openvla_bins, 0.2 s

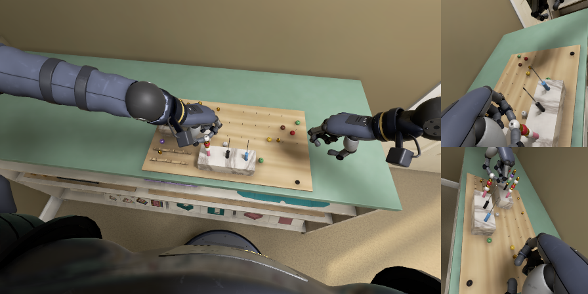R 269 7 514, -5 55 84, -73 -59 34, 11, tips 18 28 107, 17 65 108, 7 44 74, -10 40 66, -22 39 59. L -40 -21 551, 4 55 83, -79 52 -31, 4, tips 18 -33 106, 18 -59 108, 7 -45 62, -11 -43 56, -22 -41 51. Base. Head 8 60. Camera 609, 0 -50 -86

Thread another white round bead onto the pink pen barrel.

128 128 128 128 128 128 29 128 128 128 128 128 128 128 128 128 128 128 128 128 128 128 128 128 129 128 128 128 0 128 128 128 128 128 128 128 128 128 128 128 128 128 128 128 128 128 128 128 128
